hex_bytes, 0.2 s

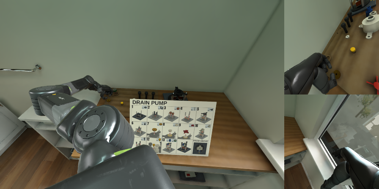R 499 176 -88, 0 100 0, 91 0 42, 96, tips 15 -12 123, 21 106 124, 4 106 125, -13 107 122, -28 104 102. L -267 597 654, 1 100 0, -64 1 -77, 7, tips 18 -31 107, 18 -62 108, 6 -43 74, -10 -40 66, -22 -39 59. Base. Head 65 41. Camera 1485, 0 65 76, 100 0 0

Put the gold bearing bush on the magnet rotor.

8008008008008008000008008008008008008008008008008008008008008008007D982588C800800800EF2800800800800800800800800800800800800800800800800800800800800
